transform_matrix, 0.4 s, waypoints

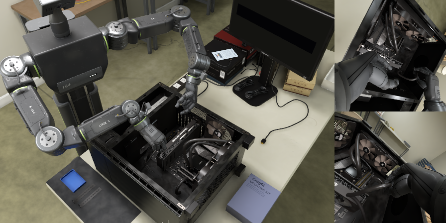R 513 141 244, 14 9 -99, 95 28 16, 5, tips 11 28 105, 21 45 105, 5 48 104, -9 36 47, -18 36 43. L 442 286 315, 11 -94 -31, -29 -33 90, 18, tips 13 -18 104, 13 -61 105, 6 -37 62, -9 -34 55, -18 -33 50. Base. Camera 1099 -192 1169, -58 36 -73, 55 83 -2
right matrix: -0.293 0.946 0.140 0.513 0.955 0.283 0.087 0.141 0.043 0.159 -0.986 0.244; gripper: 0.005; thumb: 0.011 0.028 0.105; index: 0.021 0.045 0.105; middle: 0.005 0.048 0.104; ring: -0.009 0.036 0.047; little: -0.018 0.036 0.043
left matrix: 0.950 -0.295 0.108 0.442 0.005 -0.328 -0.945 0.286 0.314 0.898 -0.310 0.315; gripper: 0.018; thumb: 0.013 -0.018 0.104; index: 0.013 -0.061 0.105; middle: 0.006 -0.037 0.062; ring: -0.009 -0.034 0.055; little: -0.018 -0.033 0.050
base: 0.000 0.000 0.000

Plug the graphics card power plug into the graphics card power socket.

right matrix: -0.165 0.986 0.001 0.504 0.980 0.164 0.116 0.132 0.114 0.020 -0.993 0.207; gripper: 0.000; thumb: 0.014 0.045 0.099; index: 0.018 0.038 0.102; middle: 0.005 0.041 0.102; ring: -0.008 0.034 0.047; little: -0.018 0.036 0.042
left matrix: 0.949 -0.295 0.107 0.441 0.005 -0.328 -0.945 0.285 0.314 0.897 -0.310 0.315; thumb: 0.013 -0.017 0.104; little: -0.018 -0.033 0.049
base: 0.000 -0.001 -0.001
